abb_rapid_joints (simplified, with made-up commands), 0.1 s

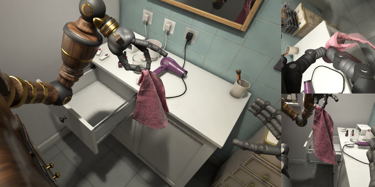R joints 43 22 67 114 -107 15, 609 -204 1125, -15 99 1, 98 15 14, 126, tips 0 -75 145, 23 74 147, 0 74 147, -23 74 147. L joints 36 18 123 72 -110 18, 523 132 1146, 31 -71 -63, -72 25 -64, 0, tips 0 6 144, 23 -78 145, 0 -10 147, -23 -78 145. Torso joints 734. Camera 174 -181 1503, 52 47 -72, 73 -68 9
T_ROB_R: MoveAbsJ [43.4,22.2,66.6,114.5,-106.6,14.5], v10, fine, tool0;
T_ROB_R: g_MoveTo 126.1;
T_ROB_R: Set_thumb [0.0,-75.3,145.1];
T_ROB_R: Set_index [23.0,73.7,146.7];
T_ROB_R: Set_middle [0.0,73.7,146.7];
T_ROB_R: Set_ring [-23.0,73.7,146.7];
T_ROB_L: MoveAbsJ [36.2,18.2,123.3,71.7,-109.8,17.9], v10, fine, tool0;
T_ROB_L: g_MoveTo 0.0;
T_ROB_L: Set_thumb [0.0,6.4,144.3];
T_ROB_L: Set_index [23.0,-77.9,145.2];
T_ROB_L: Set_middle [0.0,-9.5,147.3];
T_ROB_L: Set_ring [-23.0,-77.9,145.2];
Set_torso [733.6];

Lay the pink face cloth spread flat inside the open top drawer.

T_ROB_R: Set_index [23.0,73.6,146.8];
T_ROB_R: Set_middle [0.0,73.6,146.8];
T_ROB_R: Set_ring [-23.0,73.6,146.8];
T_ROB_L: MoveAbsJ [39.7,27.6,123.2,76.8,-110.1,17.7], v400, fine, tool0;
T_ROB_L: Set_thumb [0.0,-24.7,122.6];
T_ROB_L: Set_index [23.0,-78.6,144.7];
T_ROB_L: Set_middle [0.0,37.8,108.9];
T_ROB_L: Set_ring [-23.0,-78.6,144.7];
